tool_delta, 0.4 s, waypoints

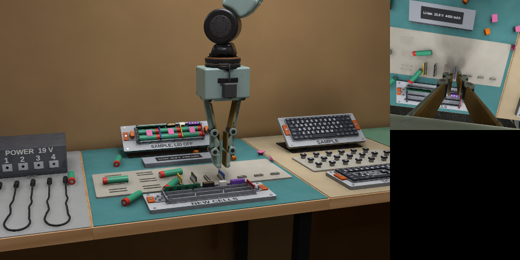R 70 358 1148, 0 100 0, 96 0 28, 12. Base. Camera 421, 0 24 97, 100 0 0

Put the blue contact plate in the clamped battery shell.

R499499523500500500504 B500500500
